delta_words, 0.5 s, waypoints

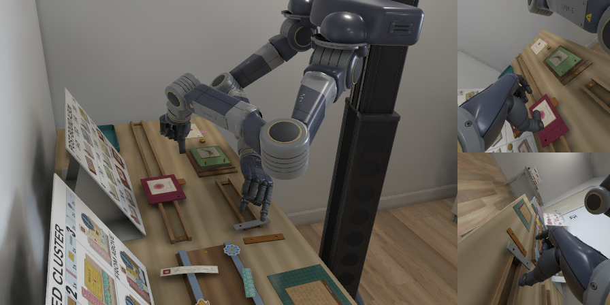R 84 588 859, -25 86 -46, 42 -33 -85, 66, tips 15 -8 124, 15 104 124, 6 43 74, -10 40 66, -22 39 59. L -115 497 1025, -6 100 2, 24 4 -97, 26, tips 16 -18 106, 16 -75 108, 6 -44 74, -10 -40 66, -21 -39 60. Base. Camera 639, 2 44 90, 100 -4 0

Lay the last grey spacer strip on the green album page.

R down 4 near 2 tipaway 4 tipright 1 close 36t501526483i501474483m500500500r500500500l500500500 L right 0 open 1t500500500m500500500r500499499l500500500 B500500500
